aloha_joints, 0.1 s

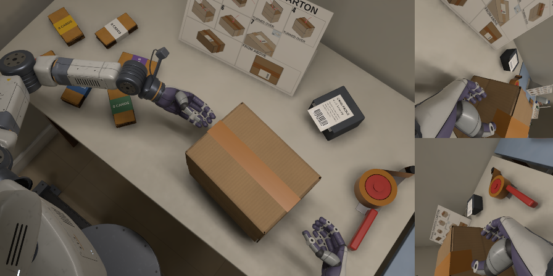R joints 79 76 -97 80 -7 47 -162, 586 -358 162, 7 100 2, 85 -5 -53, 55, tips 15 12 125, 21 81 125, 4 81 125, -12 82 122, -28 85 109. L joints 53 49 -57 109 83 -39 122, 567 50 169, 9 -100 1, -60 -4 80, 55, tips 15 -12 124, 21 -82 125, 4 -82 125, -12 -83 122, -27 -84 109. Torso joints 624. Base. Camera 273 -303 1317, 22 25 -94, 76 -65 0
[0.923, 0.864, -0.996, 1.909, 1.442, -0.689, 2.128, 0.57, 0.015, -0.012, 0.124, 0.021, -0.082, 0.125, 0.004, -0.082, 0.125, -0.012, -0.083, 0.122, -0.027, -0.084, 0.109, 1.371, 1.318, -1.695, 1.391, -0.119, 0.819, -2.821, 0.57, 0.015, 0.012, 0.125, 0.021, 0.081, 0.125, 0.004, 0.081, 0.125, -0.012, 0.082, 0.122, -0.028, 0.085, 0.109, 0.624, 0.000, 0.000, 0.000]

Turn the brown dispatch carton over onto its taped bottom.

[0.923, 0.864, -0.996, 1.909, 1.441, -0.688, 2.129, 0.57, 0.015, -0.012, 0.124, 0.021, -0.081, 0.125, 0.004, -0.082, 0.125, -0.012, -0.083, 0.122, -0.027, -0.084, 0.109, 1.296, 1.315, -1.651, 1.414, 0.013, 0.792, -2.932, 0.57, 0.015, 0.012, 0.125, 0.021, 0.081, 0.125, 0.004, 0.081, 0.125, -0.012, 0.083, 0.122, -0.028, 0.085, 0.109, 0.624, 0.000, 0.000, 0.000]
